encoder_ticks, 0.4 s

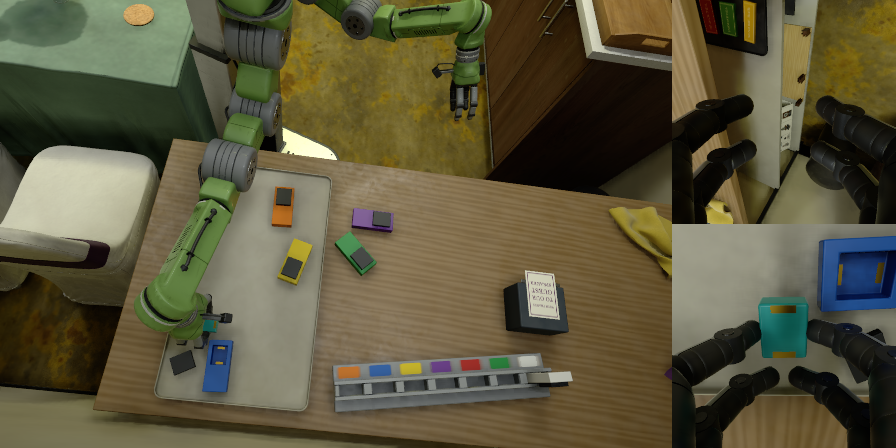R joints 78 23 65 20 51 -136 41, 192 -726 56, -1 -1 -100, 37 -93 0, 28, tips 18 -21 146, 18 22 146, -18 11 143, -18 -11 144. L joints -1 -26 87 59 59 -120 -19, 547 114 81, 37 -31 -88, -31 85 -43, 42, tips 19 29 147, 18 -29 147, -18 -28 147, -18 29 147. Torso joints 611. Base. Camera 440 -746 981, -7 38 -92, 90 42 10
2935,2311,2782,2273,2628,496,2520,28,18,-21,146,18,22,146,-18,11,143,-18,-11,144,2039,1757,3041,2718,2717,683,1827,42,19,29,147,18,-29,147,-18,-28,147,-18,29,147,611,0,0,2048

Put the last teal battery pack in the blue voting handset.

2909,2442,2623,2311,2651,473,2102,14,18,-19,146,18,19,146,-18,18,146,-18,-19,146,2040,1756,3041,2718,2717,683,1827,43,19,29,147,18,-29,147,-18,-29,147,-18,29,147,611,0,0,2048
